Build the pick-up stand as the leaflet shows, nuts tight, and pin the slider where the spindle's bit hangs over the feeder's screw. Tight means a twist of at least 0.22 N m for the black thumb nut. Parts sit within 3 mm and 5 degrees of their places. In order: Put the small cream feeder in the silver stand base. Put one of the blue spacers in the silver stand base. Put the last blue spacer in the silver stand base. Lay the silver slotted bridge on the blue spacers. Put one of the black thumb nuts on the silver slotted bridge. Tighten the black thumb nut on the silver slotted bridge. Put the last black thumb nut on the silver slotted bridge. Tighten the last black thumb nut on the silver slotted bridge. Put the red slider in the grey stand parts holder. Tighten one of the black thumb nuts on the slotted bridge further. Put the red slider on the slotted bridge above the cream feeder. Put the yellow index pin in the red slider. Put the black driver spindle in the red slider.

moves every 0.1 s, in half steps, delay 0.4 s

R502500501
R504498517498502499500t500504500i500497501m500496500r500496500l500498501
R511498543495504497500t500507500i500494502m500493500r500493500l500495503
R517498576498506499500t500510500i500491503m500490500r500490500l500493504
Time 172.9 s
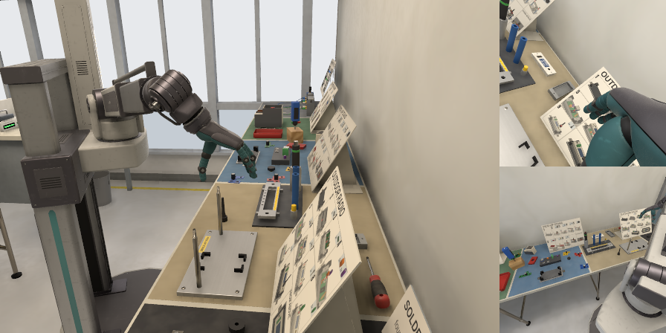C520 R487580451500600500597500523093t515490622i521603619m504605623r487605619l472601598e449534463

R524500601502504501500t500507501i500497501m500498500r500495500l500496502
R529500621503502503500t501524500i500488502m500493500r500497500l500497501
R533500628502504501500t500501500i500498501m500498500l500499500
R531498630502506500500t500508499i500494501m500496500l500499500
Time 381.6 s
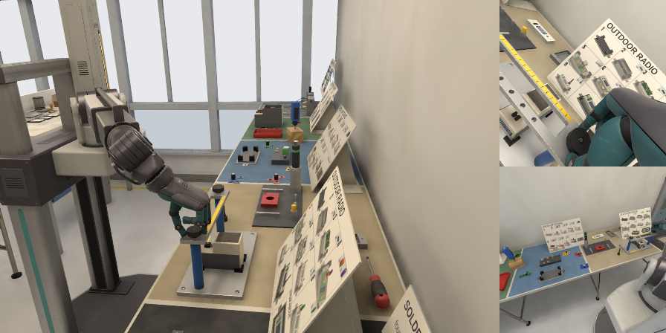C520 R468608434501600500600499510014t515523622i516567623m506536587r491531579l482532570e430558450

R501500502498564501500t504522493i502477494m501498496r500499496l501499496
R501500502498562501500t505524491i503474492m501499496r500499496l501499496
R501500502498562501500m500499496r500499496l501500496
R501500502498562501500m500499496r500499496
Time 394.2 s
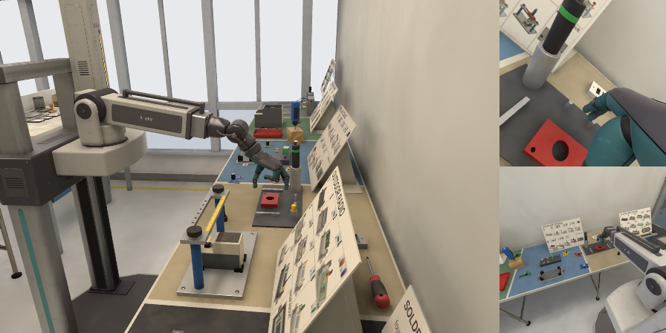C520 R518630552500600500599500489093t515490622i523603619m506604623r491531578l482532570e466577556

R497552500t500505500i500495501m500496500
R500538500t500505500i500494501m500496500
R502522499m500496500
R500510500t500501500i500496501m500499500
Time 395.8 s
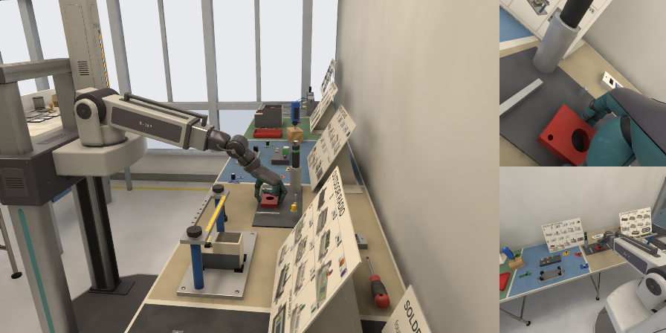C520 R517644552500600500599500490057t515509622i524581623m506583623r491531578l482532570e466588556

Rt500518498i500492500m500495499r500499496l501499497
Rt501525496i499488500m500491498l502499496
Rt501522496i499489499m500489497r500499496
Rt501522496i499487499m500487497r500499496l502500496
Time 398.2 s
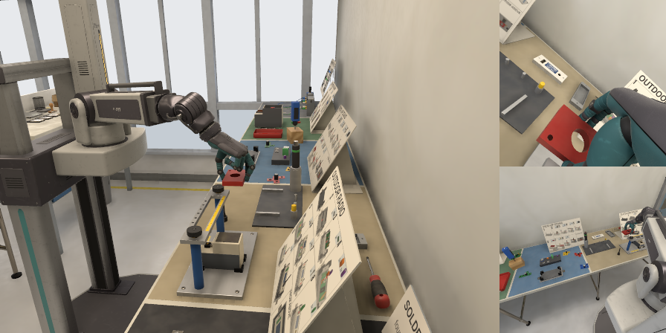C520 R487599490500600500599500490052t516513622i524580623m506580623r492529565l483531557e440551503

R467530430
R482522461
hold
hold
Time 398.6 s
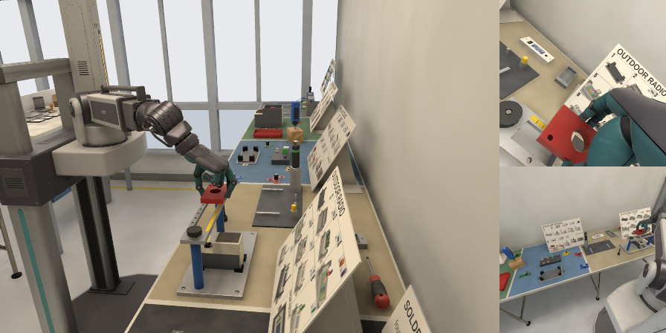C520 R475602466500600500599500490052t516513622i524580623m506580623r492529565l483531557e432554483

hold
hold
hold
R503498500
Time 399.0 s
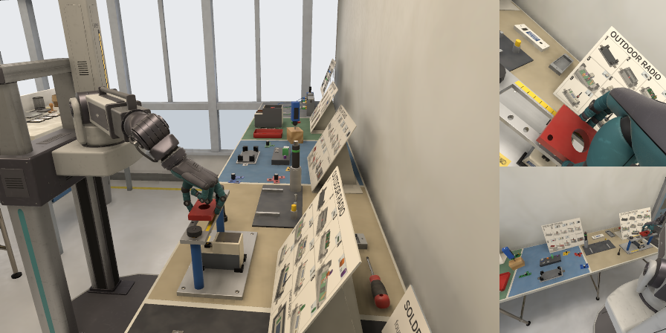C520 R471605459500600500599500490052t516513622i524580623m506580623r492529565l483531557e430556479

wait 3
R502500503
R503502505503500500500t500522495r500500498
R502506503
R503508500
R503510500
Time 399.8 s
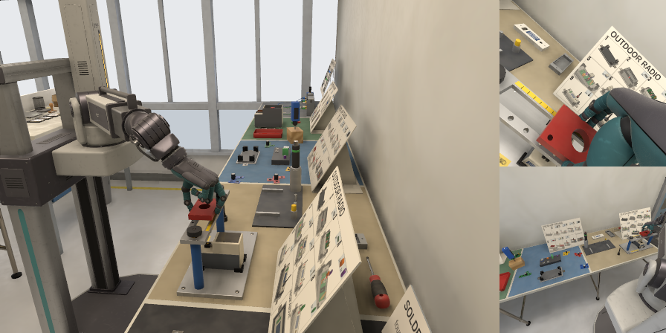C520 R472605459500600500599500490052t516513622i524580623m506580623r492529565l483531557e430556479

R503510500
R501510502
R500508500
R502506499
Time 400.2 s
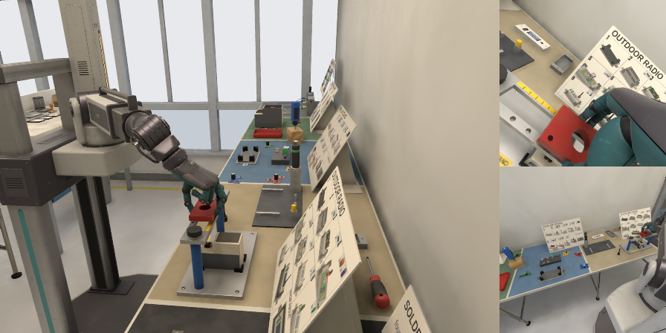C520 R472607459500600501599500490052t515513622i524580623m506580623r492529565l483531557e430558479

hold
R503502500
hold
hold
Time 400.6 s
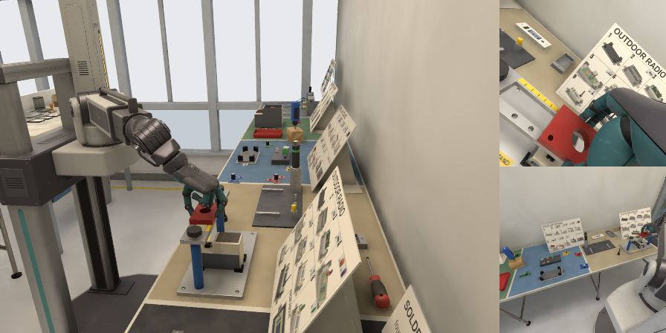C520 R472609459500600501599500490052t515513622i524580623m506580623r492529565l483531557e430559479

hold
R502502499
hold
hold
hold
R502500499
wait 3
R502502499t500511499i499493500m500494499r500500499
Rt500499500i500499500m500499500r500500501
Ri500501500m500501500r499500500
Rr500500499
Rt500499500i500501500m500501500r500500499
Ri500501500m500501500
Rt500495500i500505500m500505500r500500501
Rt500494500i500506500m500507500r500500504l500500502
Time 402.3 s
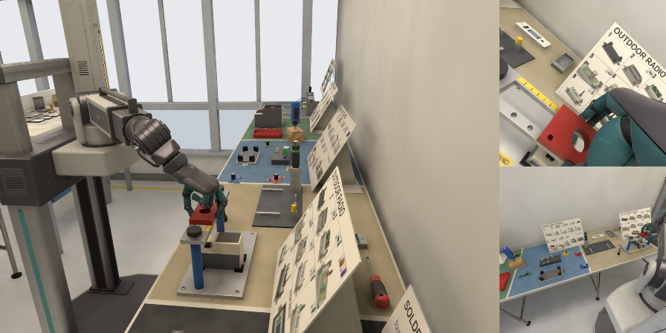C520 R472609459500600501599500490057t515510622i524583623m506582623r493529565l483531557e430559479

Rt500496500r499502509l499500509
R503500500l499500506
Rr499502507l499501509
Rl500501506
R503486500t500498500i500503500m500503500r500501503l500501505
R503464500t500496500i500505499m500505500
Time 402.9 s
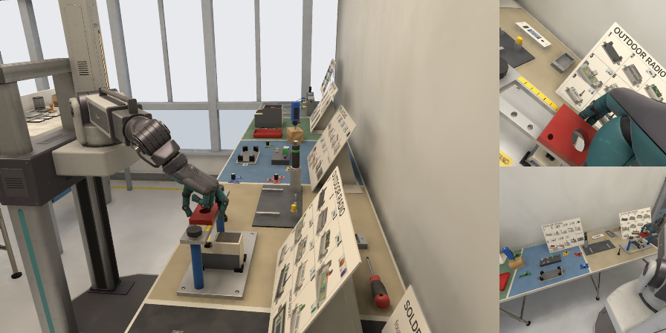C520 R472609459500600501599500490069t515505622i524589623m506589623r492530572l483531562e430559479

R511450509t500505499i500498500m500496500l500501502
R526454526500502500500t500510500i500492501m500490500
R549470549t500513500i500489501m500488500
R571494570t500509500i500489500m500490500
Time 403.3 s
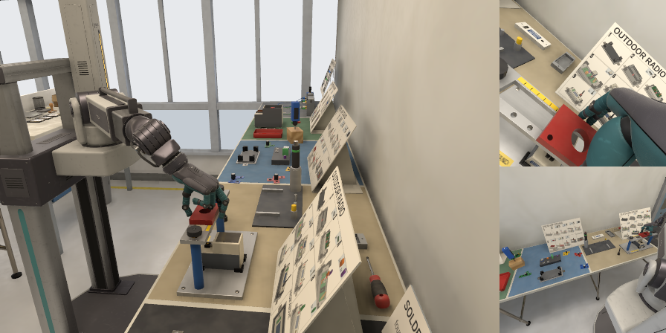C520 R472607459500600501599500490072t515504622i524590623m506591623r491531578l482532569e430556479

R586512584i500491500m500490500
R591524587500502500500t500503500i500493500m500494500
R591530587t500504500i500497500m500495500
R590536588t500503500i500497500m500499500
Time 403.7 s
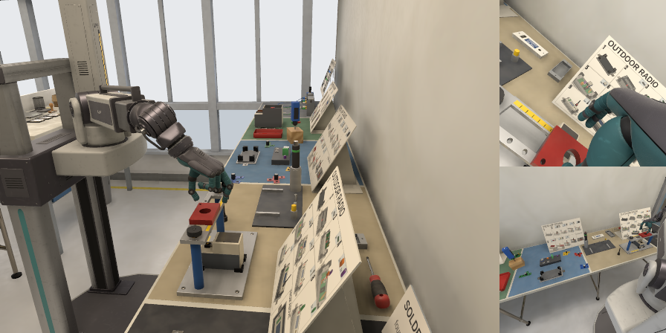C520 R479599466500600501599500489053t515514622i524582623m506581623r492532578l482532570e438551487

R588540587t500501499i500494499m500496499r500499499l501500500
R588542587499502498500t500499500i500498500m500499500l500500501
R587546585t500502500
R586548584t500506499i500498500m500498500r500500499l501500500
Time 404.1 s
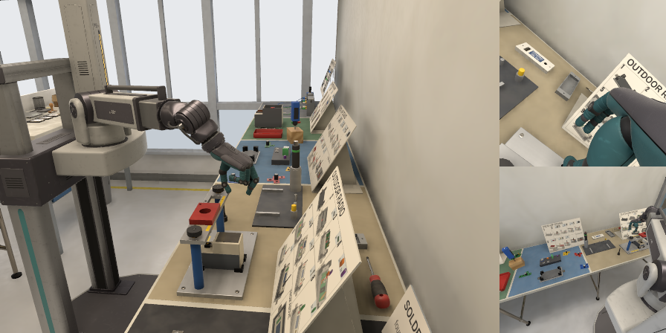C520 R497604484499600501599501488039t515519622i524574623m506573623r492532578l482532570e453556502

R586552584t501514497i499494499m500494498r500499496l501500497
R585554582500502497500t500501500i500501500m500501500r499500500l500500501
R574550573r500500501
R559540559l500501502
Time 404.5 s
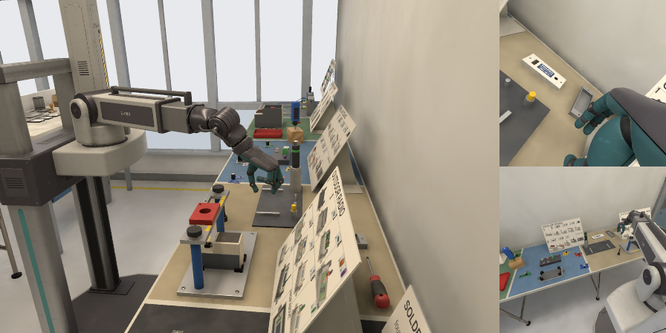C520 R516613502499600500599501487036t515521622i524572623m506572623r492531578l482532570e469564517

R539526538
R519514516
hold
hold
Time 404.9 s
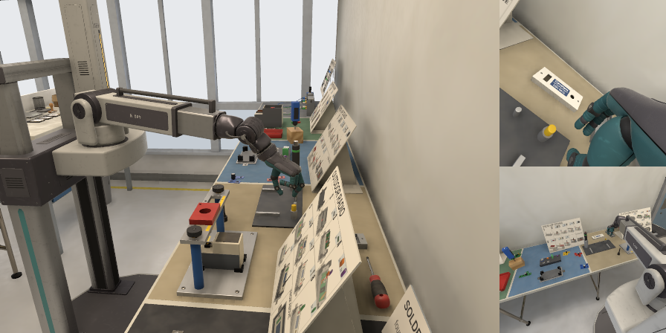C520 R533624520500600500599500486033t515524622i524572623m506572623r492531578l482532571e482572529

hold
hold
hold
R500500497
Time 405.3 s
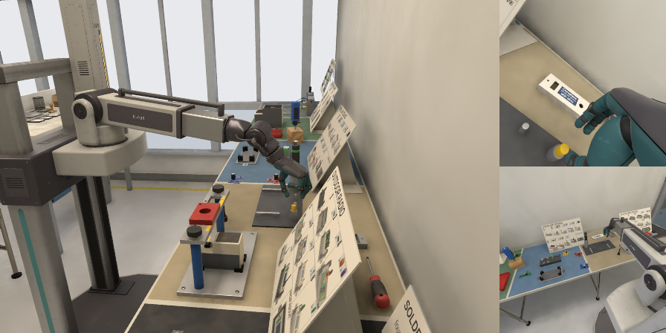C520 R536626522500600500599500486034t515523622i524572623m506572623r492531578l482533570e484574531

hold
R499500498
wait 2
R500528500
R500554503t500502500i500498500m500498500
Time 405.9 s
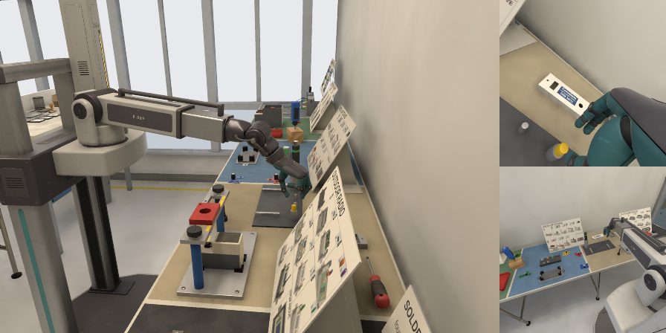C520 R535626522500600500599500486034t515523622i524572623m506572623r492531578l482533570e484574531

R500556503t500504500i500497500r500500499
R500540500t500509498i500495499m500496499r500499497l501499498
R502520499t500501500i500499500m500499500r499500500l501500500
R502506499
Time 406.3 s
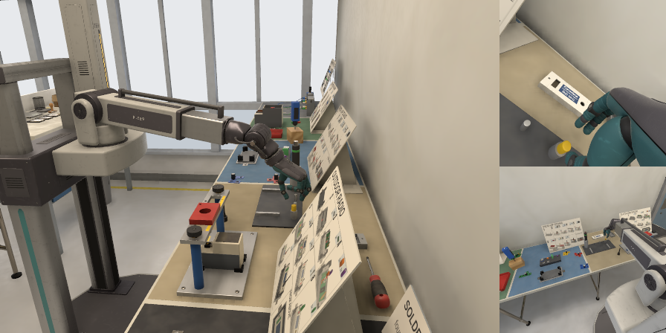C520 R535633522500600500599500486032t515524622i524571623m506571623r492531578l482533570e484578531

Rr500501501
Rt500502500i500497500m500497500l500500501
Rt500504500i500494500m500495500
Rt500504500i500494500m500495500
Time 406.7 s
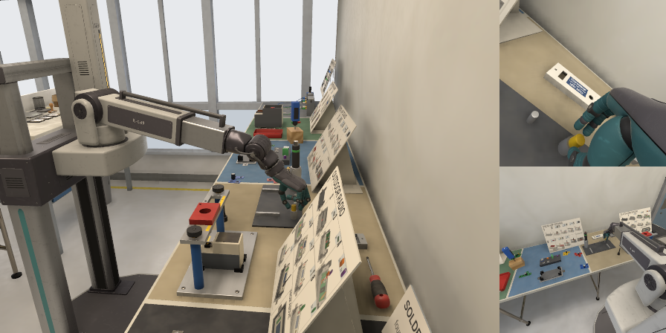C520 R535637522500600500599500486028t515527622i524569623m506569623r491531578l482532570e484583531

Rt500504500i500494499m500495500
Rt500503500i500494499m500495500
Rt500504500m500495500
Rt500504500i500498500m500495500
Rt500499500i500497499m500495500
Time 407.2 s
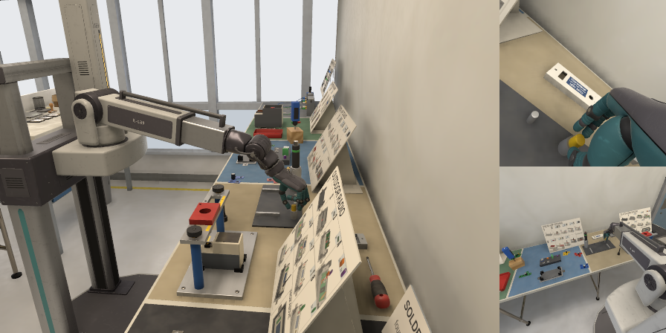C520 R535637522500600500599500486017t515531622i524562623m506564623r492532578l482532570e484583531

Rt499500500i500499500m500499500
Rt500506498i499498499m500499498r500499499l501500500
Rt501512496i499497499m500497498r500499496l501500497
Ri499495499l502499496
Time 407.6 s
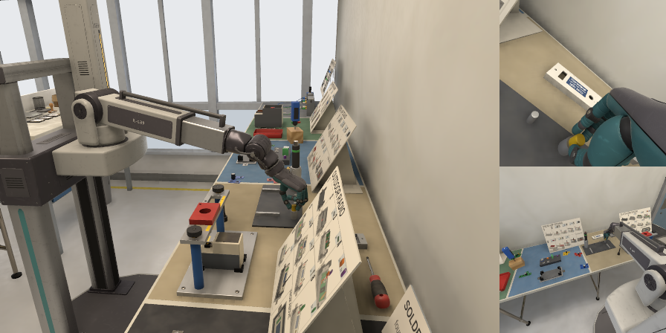C520 R535636522500600500599500486011t515533622i524559622m506559623r492532578l482532570e484583531

Rm500495498r500499496l502499496
Ri499494498r500499496l502499496
Rr500499496l501499496
R500486500t501510497r500499496l501499496
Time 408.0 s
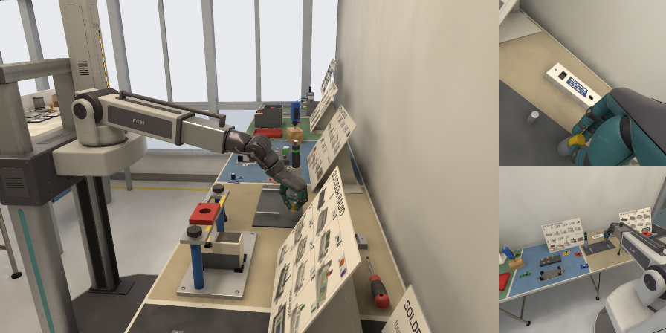C520 R535637522500600500599500486009t515534621i524558622m506558623r492531576l482532568e484583531

R500460500r500499496l501499496
R491440491i499495499r500499496
R474434477r500499496l500500498
R448434458m499494498r500499496l500501499
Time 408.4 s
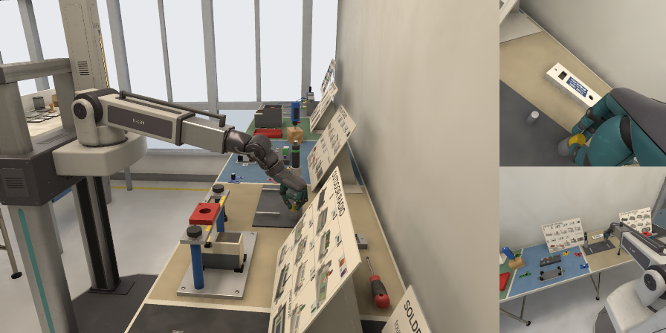C520 R535636522500600500599500486008t515535621i524558622m507558623r492530572l484530563e484582531

R426438440
R409442427r500500496l500501499
R403446422
R406448422
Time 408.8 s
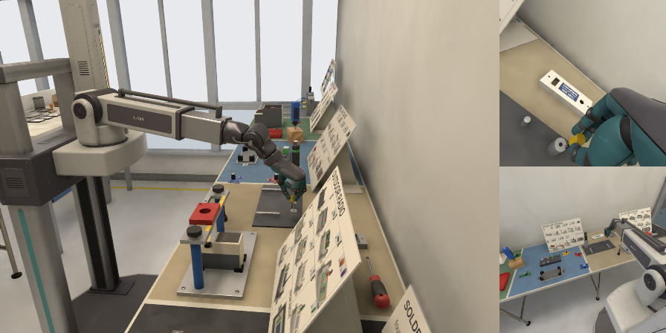C520 R531624519501600500599499486008t515535621i524558622m507558623r492528568l484530559e478571528

R406450422
R405448421500500503500
R404448423
R404448423
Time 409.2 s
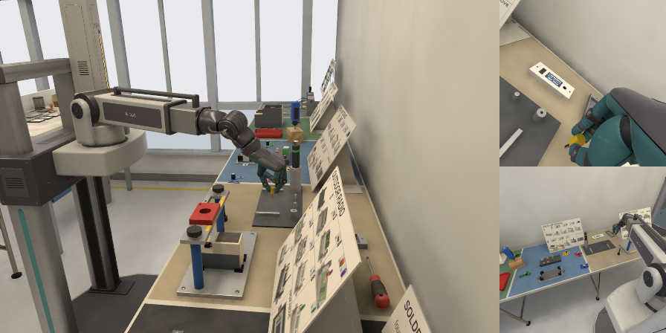C520 R512612504501600500599499486008t515534622i524557622m506558623r492528565l483531557e460561516

R406448422
R407454421
R411464426
R426486440
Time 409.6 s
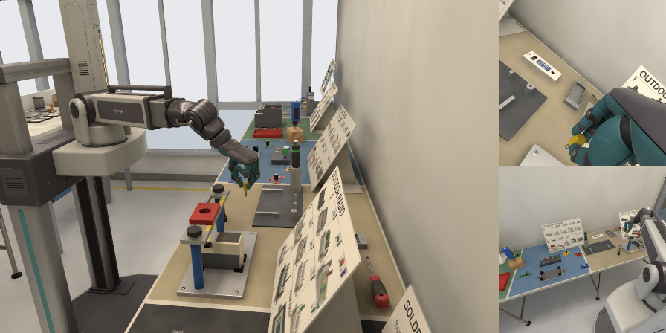C520 R492601489501600500599499486008t515534622i524557622m506558623r492528565l483531557e443552504

R451516459
R477528477
R493518490
hold
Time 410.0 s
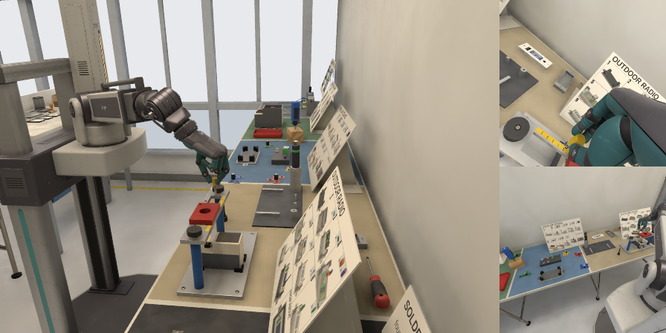C520 R471592472501600500599499486008t515534622i524557622m506558623r492528565l483531557e428546492

hold
hold
hold
R503502500
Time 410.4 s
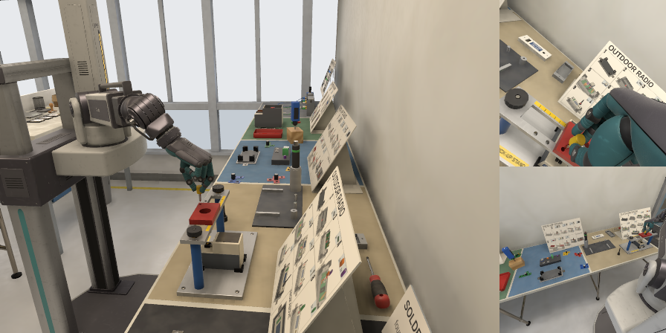C520 R467596469500600500599500486008t515534622i524557622m506558623r492528565l483531557e425549490

R504502502
hold
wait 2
R502500499502500499500
R500502497503500498500
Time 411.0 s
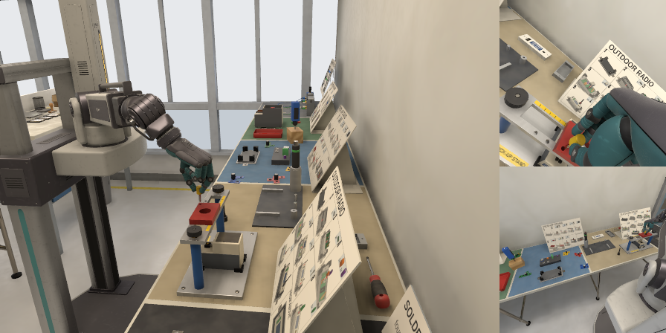C520 R467596469500600500599500486008t515534622i524557622m506558623r492528565l483531557e425549490

R499506498
R500510500
R503510500
R503512500
R503512500
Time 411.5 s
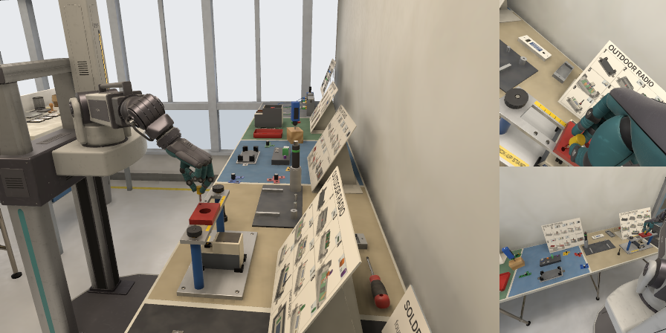C520 R467596469501600501599499486008t515534622i524557622m506558623r492528565l483531557e425549489

R503512500
R503510500
R503510500
R503510500
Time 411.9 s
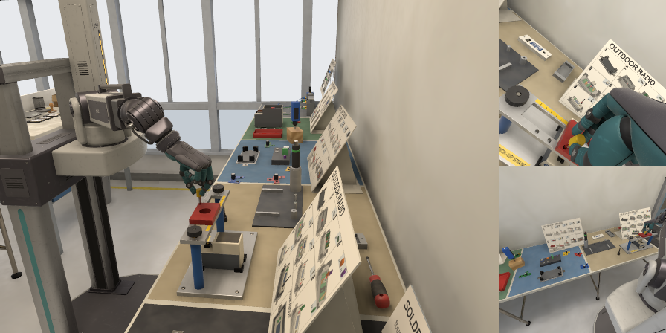C520 R467598469501600501599499486008t515534622i524557622m506558623r492528565l483531557e425551489

R503512500
R502512499
R502512499
R503512500
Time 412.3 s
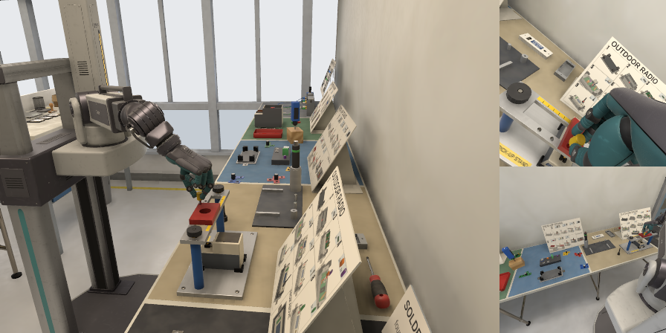C520 R467601469501600501599499486008t515534622i524557622m506558623r492528565l483531557e425553489

R501512502
R501508502
R503500500
hold
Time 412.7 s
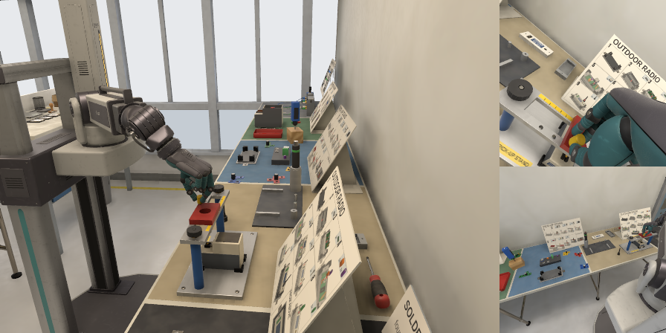C520 R467603469501600501599499486008t515534622i524557622m506557623r492528565l483531557e425555489

Rt502511496i499495498r500501498l501500500
hold
hold
hold
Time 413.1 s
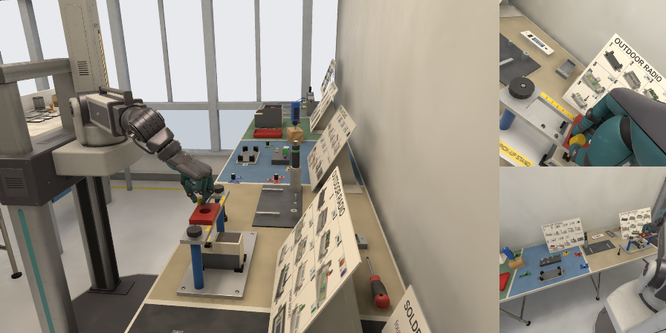C520 R467604469501600501599499486008t515534622i524557622m506557623r492528565l483531557e425555490

Rt502510497
R502502499t501505499i499497500m500498499r500500499
Rt499500500i500501500m500501500r500500501
Rt500499500r499500500
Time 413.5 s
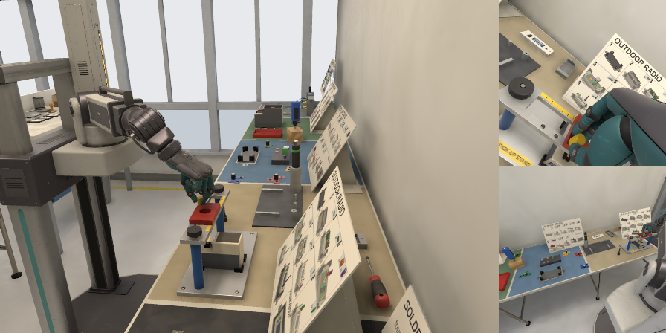C520 R467604469501600501599499486008t516535621i524557621m506557623r493529564l483531556e425555490

Rm500501500r500500499
Rt500499500i500501500m500501500r500500499
Rt500499500i500502500m500502500
Rt500494500i501509501m500506500r500500501l500500502
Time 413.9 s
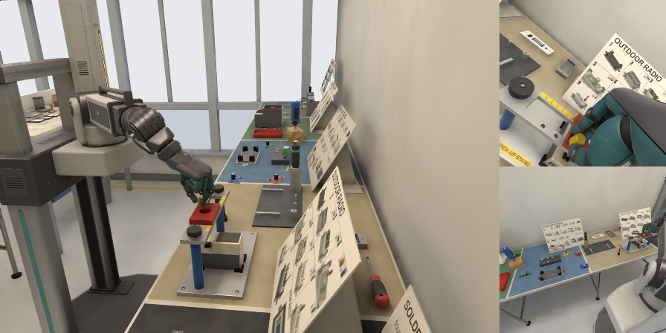C520 R467604469501600501599499486011t516533622i524559622m506559623r492529565l483531557e425555489

Ri500510500m500509500r499501505
Rm500507500r499501506l499501507
Ri499503500l500500508
Rt499499500i499500500r500501503l499501509
Rm500501500r500501503l500501505
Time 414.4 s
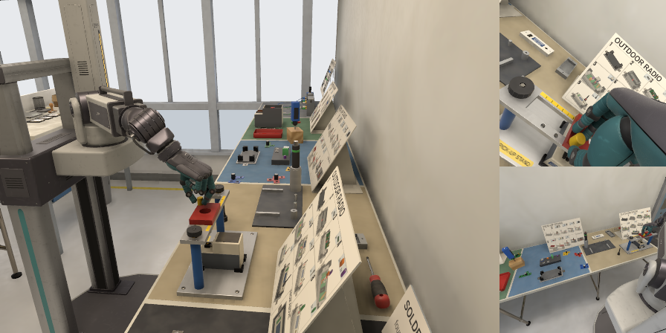C520 R467604469501600501599499486022t516528622i525566623m506565623r492529567l483531558e425556489

R503484500t500496500i500503500m500504500r500501503l500502504
R503460500t500499500i500501500m500502500r499501503l500501502
R511450512t500496500i500503500m500503500r499501503l500501502
R523454533t500494500i500505500m500505500l500500502
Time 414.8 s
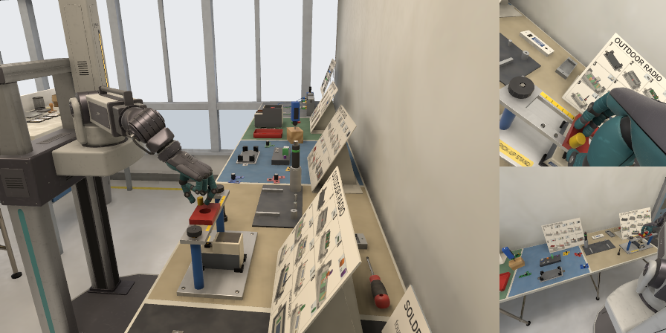C520 R467604469501600501599499486027t515527622i524569623m506569623r492530573l482531567e425556489

R543468560t500492500i500508500m500508500
R560482585
R571492600l501500501
R574496604
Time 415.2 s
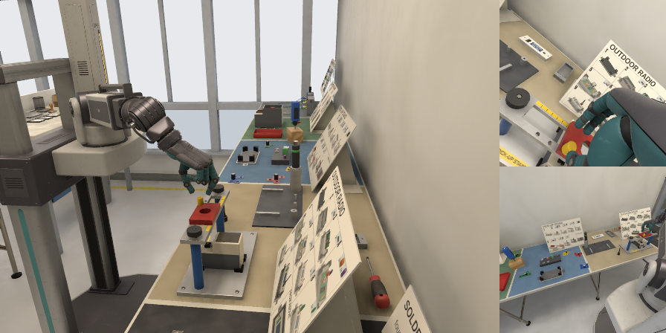C520 R469595472501600501599499486036t515522622i524573623m506573623r491532577l482532569e426548492

R577498605t500499500
R578500604502498499500
R578500604
R577498605
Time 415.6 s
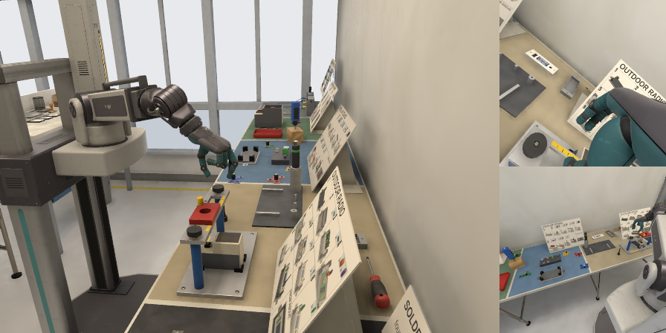C520 R484592494500600501599500486047t515517622i524579623m506579623r491532578l482532570e437546508

R572498606500500500500
R571498607
R569498608
R569498608
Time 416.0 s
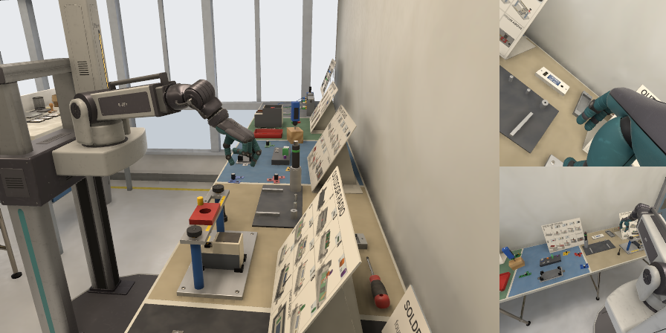C520 R499592514500600501599500486048t515516622i524579623m506579623r491532578l482532570e449546526

R571500607
R572500606
R574498607
R572498606
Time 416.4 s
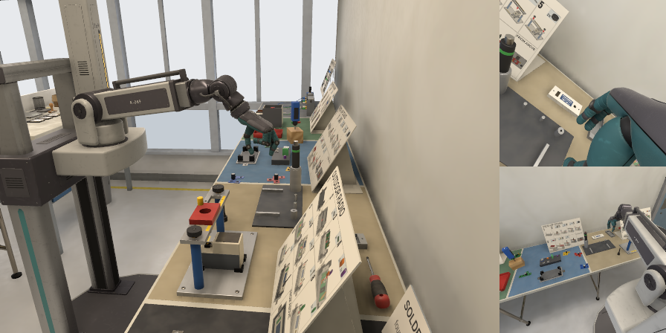C520 R515591539500600500599500486048t515516622i524579623m506579623r491532578l482532570e462545544

R572498606
R572498601
R564498590500498500500
R550500570
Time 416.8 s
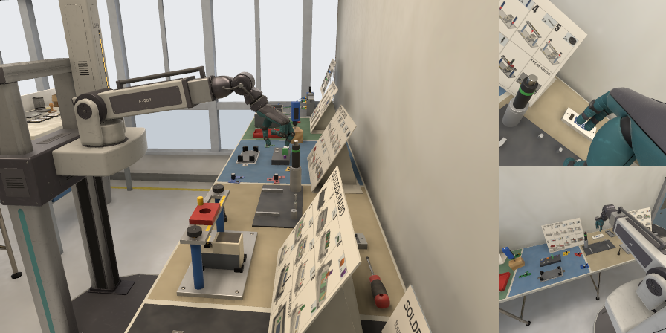C520 R528591559500600501599500486048t515516622i524579623m506579623r491532578l482532570e476545562

R531500544
R514500517
hold
R500500497
